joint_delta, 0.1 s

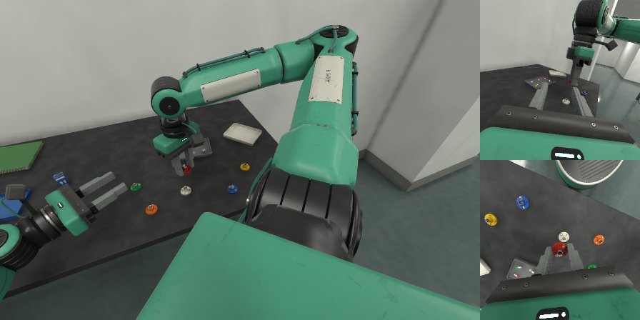R joints -2 101 -2 129 97 -80 53, 392 -432 102, 0 0 -100, 24 97 0, 31. L joints 60 3 -74 80 138 -37 102, 496 -296 134, -29 -96 0, -96 29 1, 48. Torso joints 585. Camera 86 -81 532, 28 -68 -68, -93 -37 0

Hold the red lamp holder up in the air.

R354566635480542547526495 L499500500500500499499500 T501
